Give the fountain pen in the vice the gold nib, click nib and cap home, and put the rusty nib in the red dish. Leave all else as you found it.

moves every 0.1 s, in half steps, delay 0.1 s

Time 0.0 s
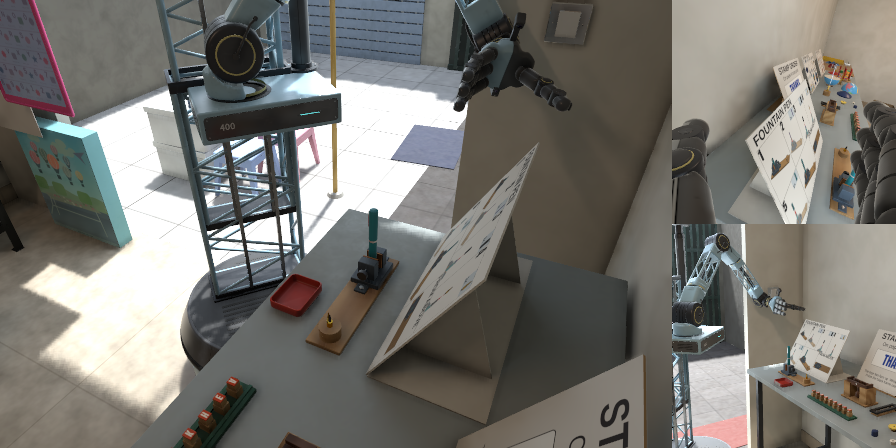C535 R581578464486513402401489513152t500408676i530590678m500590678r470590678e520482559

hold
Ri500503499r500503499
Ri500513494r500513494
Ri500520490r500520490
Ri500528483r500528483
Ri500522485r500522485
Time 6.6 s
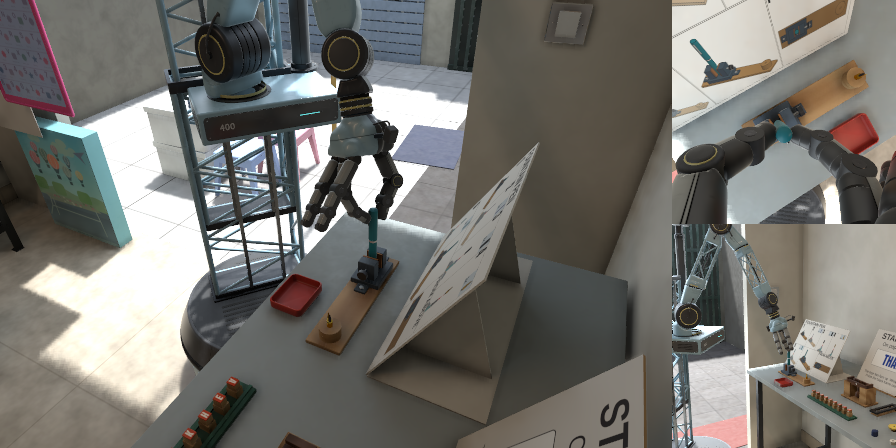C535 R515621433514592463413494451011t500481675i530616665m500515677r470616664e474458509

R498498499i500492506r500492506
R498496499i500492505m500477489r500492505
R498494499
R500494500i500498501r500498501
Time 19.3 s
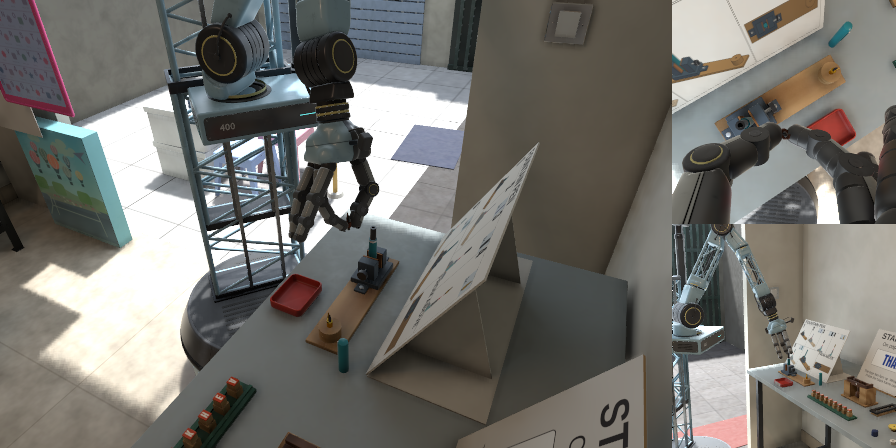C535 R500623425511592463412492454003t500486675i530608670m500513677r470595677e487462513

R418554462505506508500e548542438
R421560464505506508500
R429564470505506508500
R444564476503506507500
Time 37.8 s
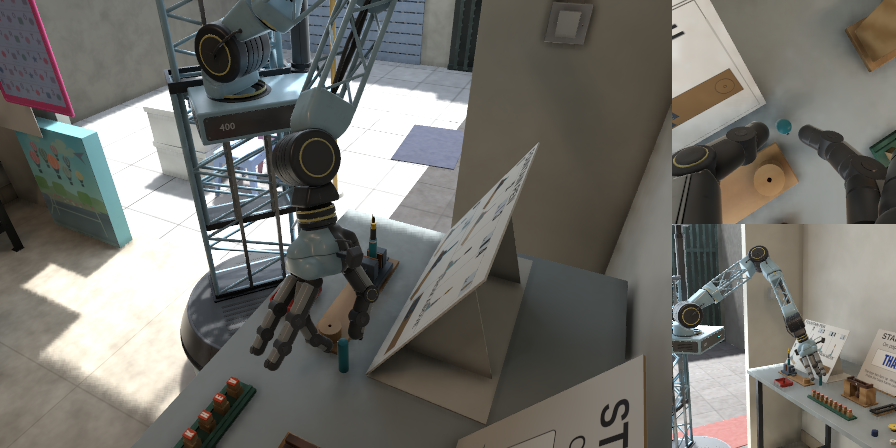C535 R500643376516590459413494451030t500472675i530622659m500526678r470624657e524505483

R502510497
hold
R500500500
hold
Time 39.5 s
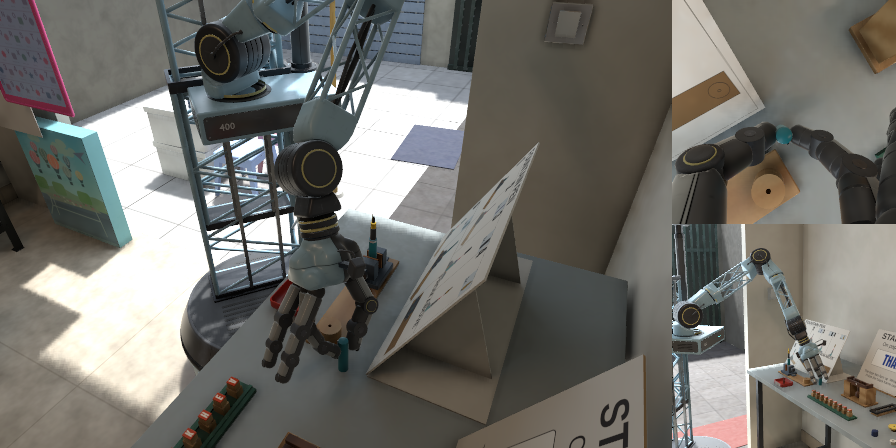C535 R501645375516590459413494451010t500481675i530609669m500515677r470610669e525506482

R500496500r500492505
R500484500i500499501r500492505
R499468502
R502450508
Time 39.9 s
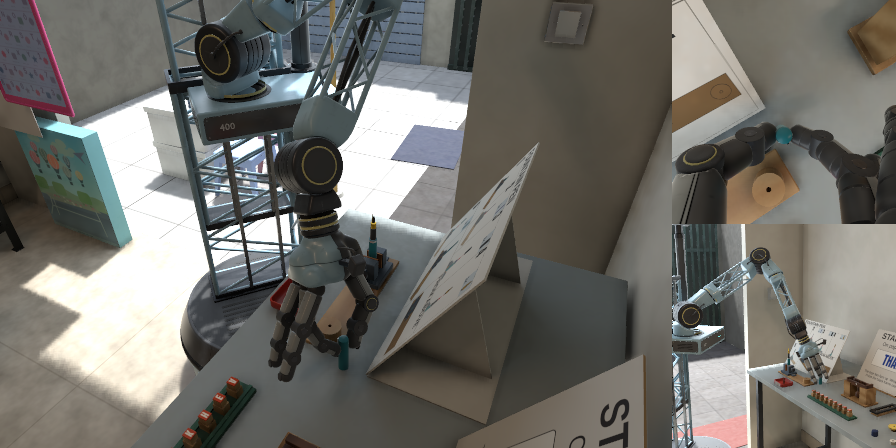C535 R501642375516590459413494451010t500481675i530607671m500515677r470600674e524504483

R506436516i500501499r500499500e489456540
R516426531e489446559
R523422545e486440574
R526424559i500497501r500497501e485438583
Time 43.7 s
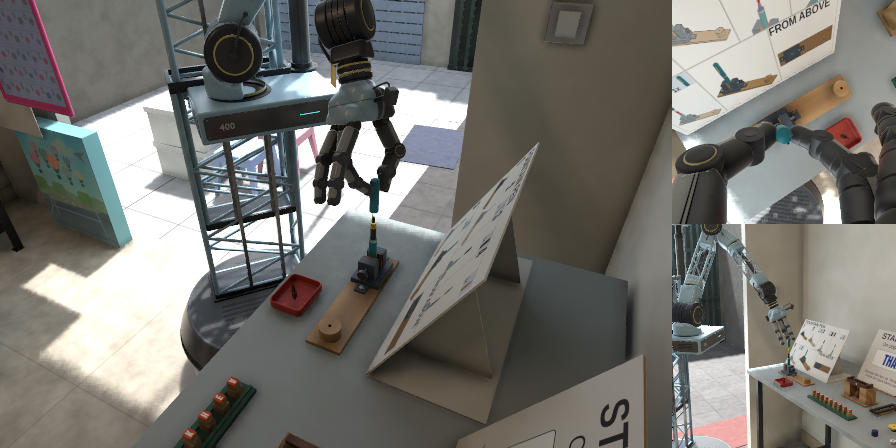C535 R516606432517590459413494451010t500481675i530597676m500515677r470594676e495462541

R500512500
R500512500
R500512500
R500510500
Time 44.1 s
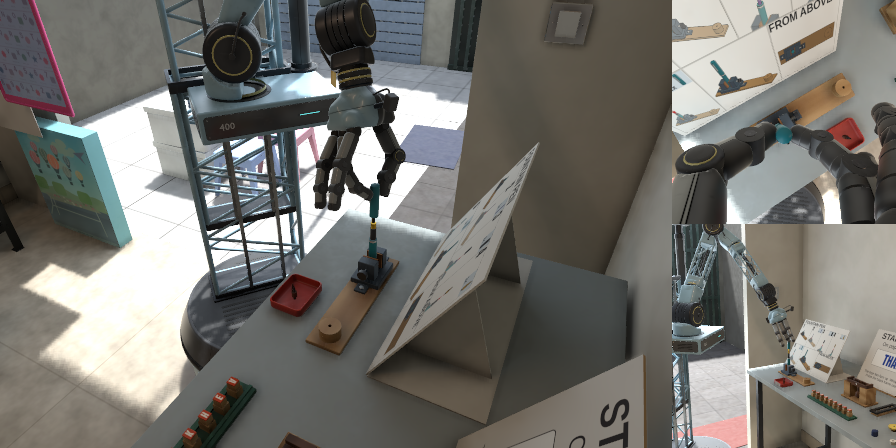C535 R516609432517590459413494451010t500481675i530597676m500515677r470594676e495462539

R500510500
R500512500
R499512502
R497512501
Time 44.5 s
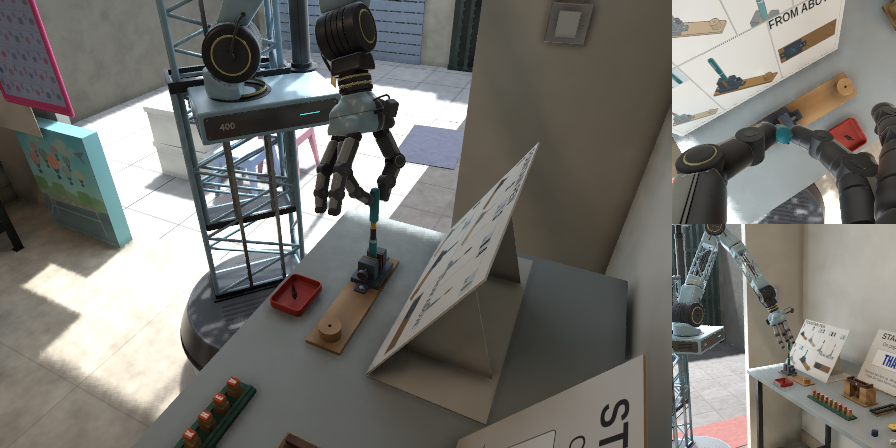C535 R516611432517590459413494451010t500481675i530597676m500515677r470594676e495462536

R500510500i500500499m500476489
R501512498
R502512501
R500512500t500517493i500498501
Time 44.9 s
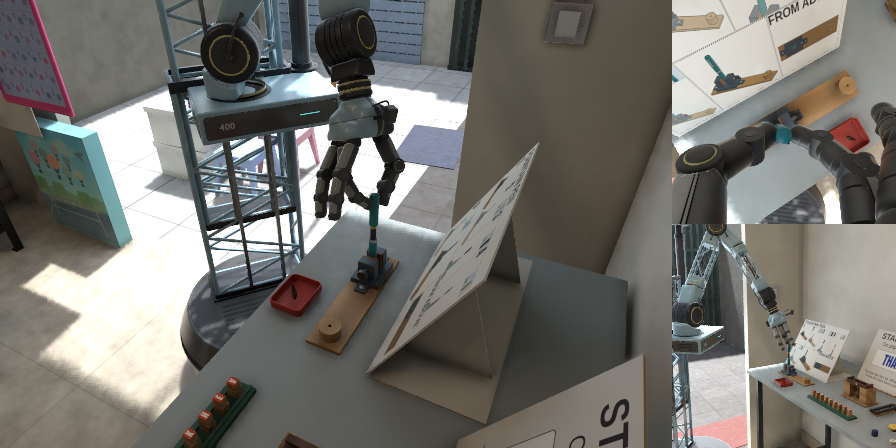C535 R516614432517590459413494451010t500481675i530597675m500515677r470594676e495463533

R498510499
R498510499
R500512500
R500512500
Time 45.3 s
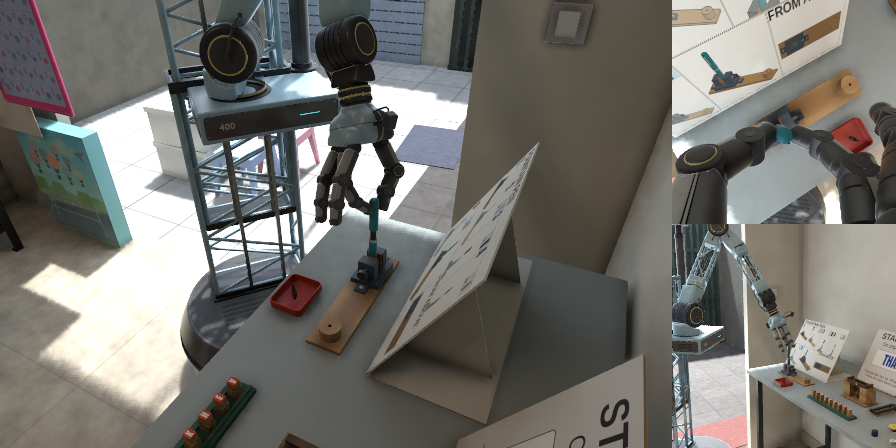C535 R516616432516590459413494451010t500482675i530595676m500515677r470594676e495463530

R500512500
R500510500
R500510500
R500512500
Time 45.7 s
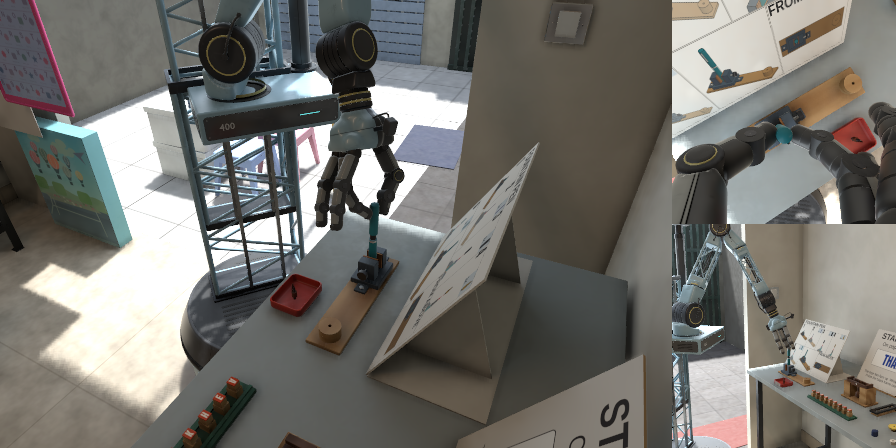C535 R516618432516590459413494451010t500482675i530595676m500515677r470594676e496464528

R500512500
R500512500
R500512500
R500512500
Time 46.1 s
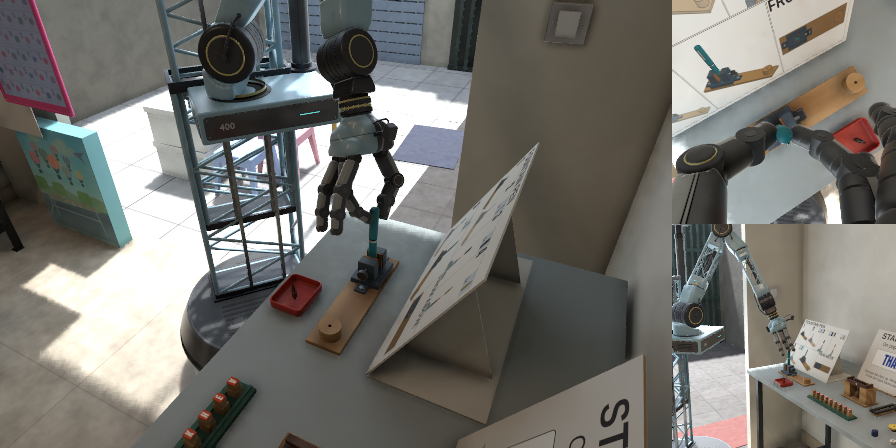C535 R516621432516590459413494451010t500482675i530595676m500515677r470594676e498465527

R500512500
R500516500
R500500500
hold
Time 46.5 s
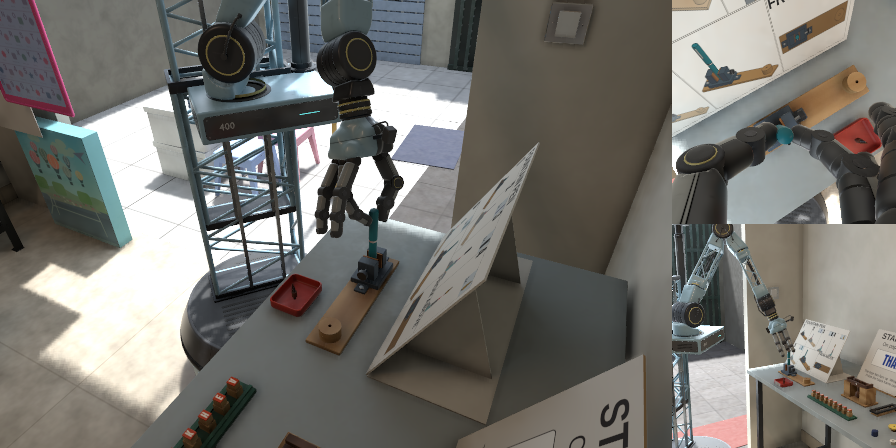C535 R516622432517590459413494452010t500482674i530595676m500516677r470594676e499465527

hold
hold
hold
hold
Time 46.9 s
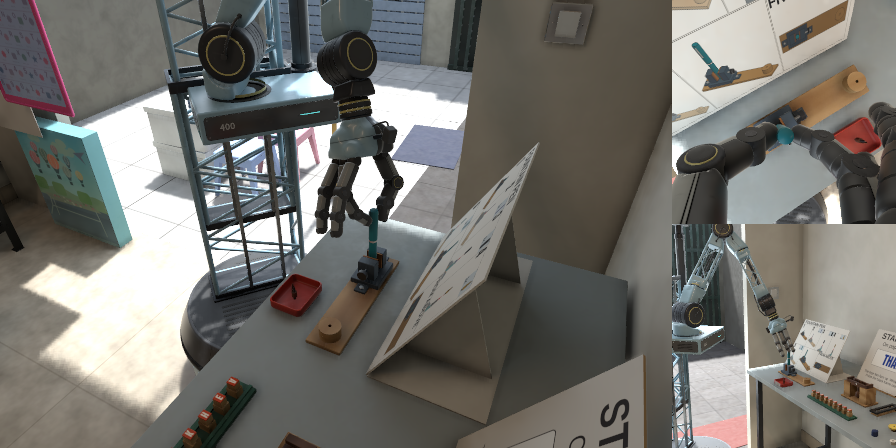C535 R516622432516590459413494451010t500482674i530595676m500516677r470594676e499465527

R500498500t500514494m500478491
R500496500t500510496m500483494r500500501
R500496500t500507497m500487495
R500496500t500506498m500490497
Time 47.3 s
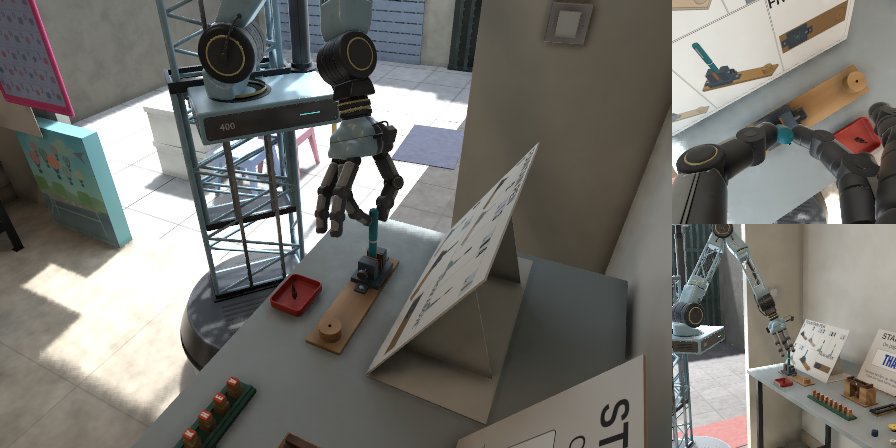C535 R516621432516590459413494452011t500482674i530595676m500516678r470595676e498465527

R500496500t500504498m500492497
Rt500504499m500493498
Rt500503499m500494498r500501499
Ri500502499m500495498r500502498
Rt500505498i500506497m500491497r500506497
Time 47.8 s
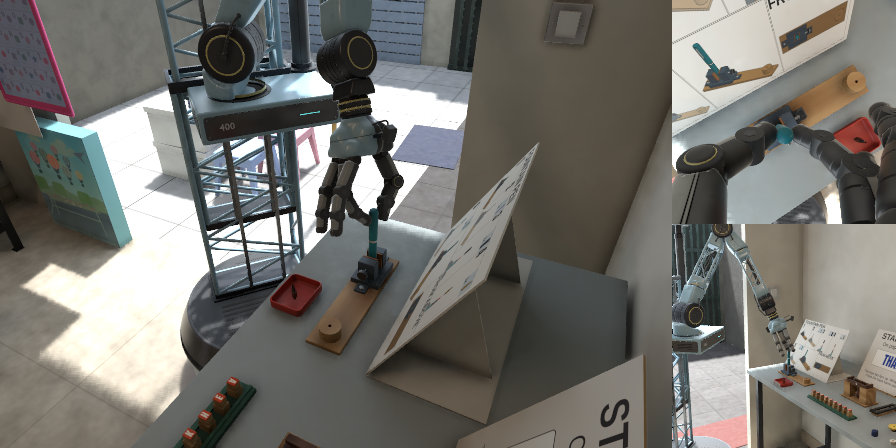C535 R516621432516590459413494451013t500481675i530595676m500517678r470595676e498465527

Rt500514494i500509495m500478490r500509496e512506510
Rt500523489i500506497m500464481r500506497e524512518
Rt500526487i500501500m500460477r500499500e529514521
Rt500527486i500496502m500459476r500496502e528514523
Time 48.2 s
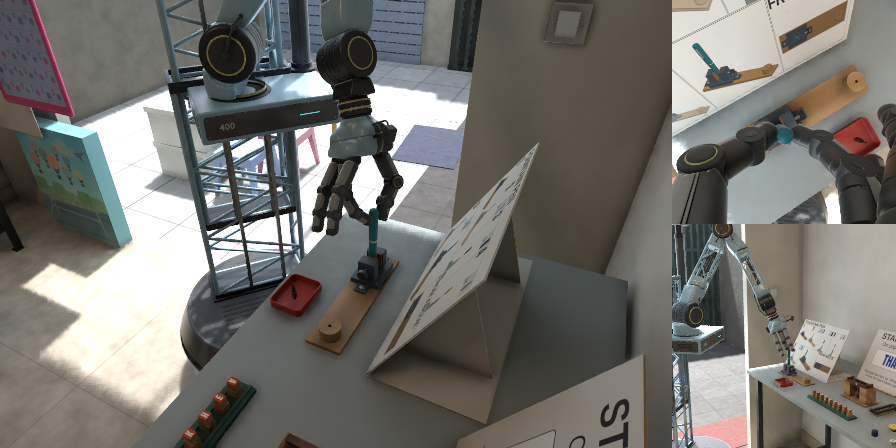C535 R516621432516590459413494452010t500483674i530602673m500516678r470601673e502467530

Rt500526487i500494503r500495503e530516524
Rr500496502e530518524
Ri500497502e532518525
R500496500e532520525
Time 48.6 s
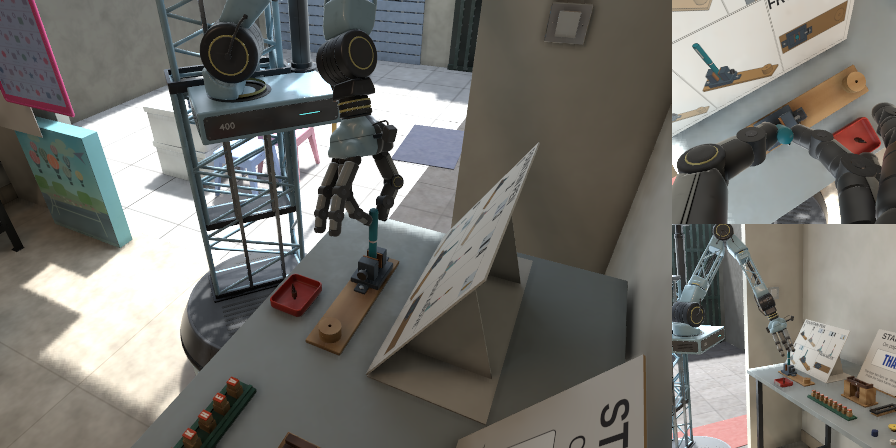C535 R516621432516590459413494451010t500483674i530597676m500516678r470596676e508471535

Re532522525
Re532524525
Rr500499500e532526525
Re533528526
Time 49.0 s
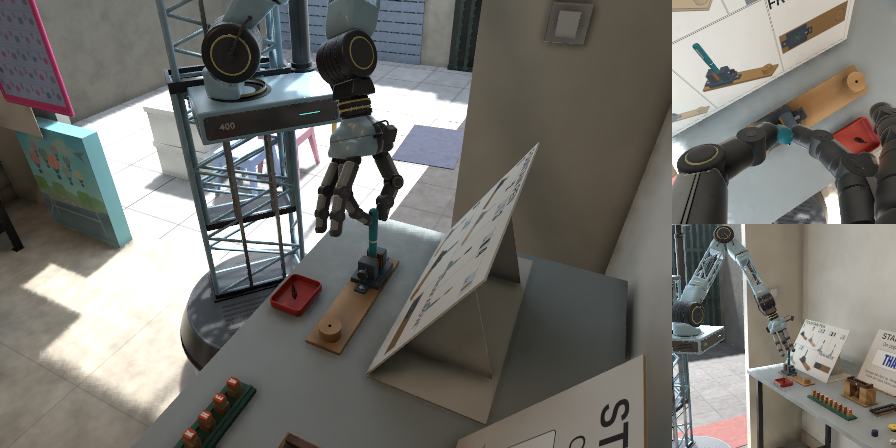C535 R516621432516590459413494451010t500483674i530596676m500515678r470595676e516476540

Re533528526
Re534530524
Re534532524
Re534534524
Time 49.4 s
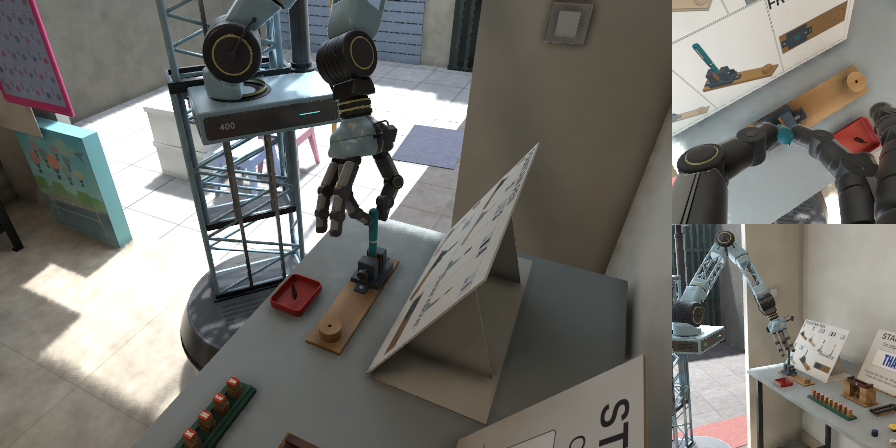C535 R516621432516590459413494451010t500483674i530596676m500515678r470594676e523482545

Re534536524
Re534536524
Re533538523
Re533540523
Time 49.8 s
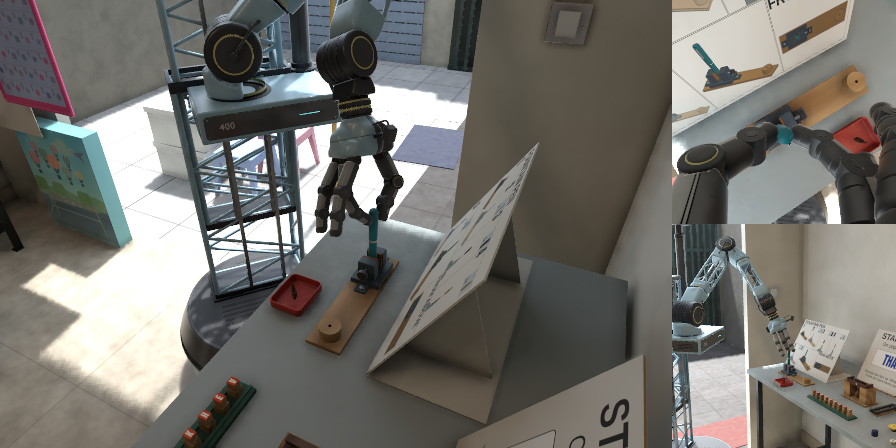C535 R516621432516590459413494451010t500483674i530596676m500516678r470594676e531491550

Re531542522
Re532542520
Re532544520
Re531546518
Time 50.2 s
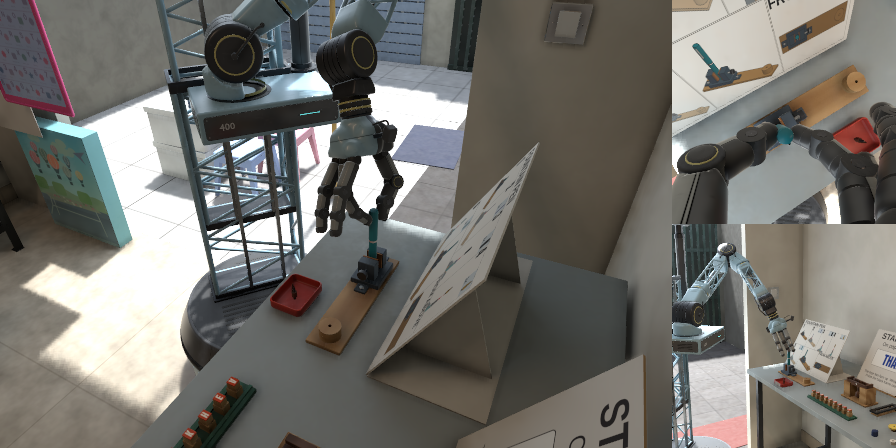C535 R516621432516590459413494451010t500483674i530596676m500516678r470594676e538500554

Rt500523489m500463479e529546518
Rt500511496m500482493e520534513
R500498500t500499500m500499500
Rm500501500
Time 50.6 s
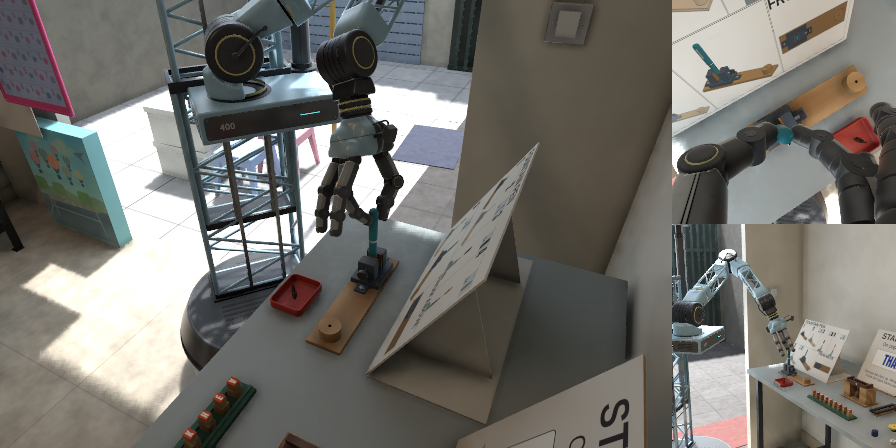C535 R516621432516590459413494451011t500482675i530596676m500517678r470594676e542507557

hold
R498490503t500500499m500500499
R495480508t500498499i500502499m500501499r500502499
R491462518t500494500i500507496m500506499r500507497
R489448524t500487501i500516491m500510499r500518490e471468543
